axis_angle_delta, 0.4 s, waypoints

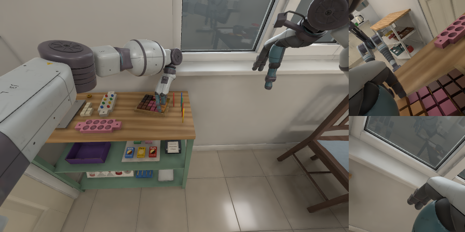R 748 -236 280, 0 0 -100, 100 0 0, 119, tips 21 -14 152, 30 130 154, 6 130 155. L 790 181 42, -3 3 -100, 100 -6 -4, 47, tips 21 -13 153, 21 -105 155, 9 -56 78. Base. Camera 232 14 519, 70 12 -70, 17 -99 0

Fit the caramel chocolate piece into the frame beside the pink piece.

right position: 0.0 0.0 0.0
left position: -0.2 -0.2 -0.5; gripper: 3.2; thumb: 0.1 -1.2 -0.1; index: 0.1 1.3 0.0; middle: 0.0 0.0 0.0
